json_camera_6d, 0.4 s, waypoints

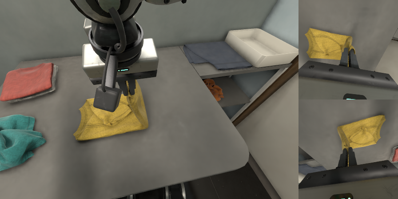R -49 -24 295, -5 41 91, -98 15 -12, 5. L -75 -116 371, 12 53 84, 97 -23 1, 5. Base. Head 0 50. Camera 1174, 0 -64 -77
{"right": {"position": [-0.049, -0.024, 0.295], "rotation": [0.184, 0.901, -0.393, -0.982, 0.148, -0.119], "gripper": 0.005}, "left": {"position": [-0.075, -0.116, 0.371], "rotation": [-0.198, -0.815, 0.545, 0.973, -0.232, 0.007], "gripper": 0.005}, "base": [0.000, 0.000, 0.000], "head": [0.000, 0.879]}

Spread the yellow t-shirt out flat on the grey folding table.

{"right": {"position": [-0.107, -0.009, 0.295], "rotation": [0.184, 0.901, -0.392, -0.981, 0.147, -0.122], "gripper": 0.006}, "left": {"position": [-0.132, -0.102, 0.370], "rotation": [-0.201, -0.813, 0.546, 0.969, -0.248, -0.012], "gripper": 0.000}, "base": [0.000, 0.000, 0.000], "head": [-0.001, 0.878]}
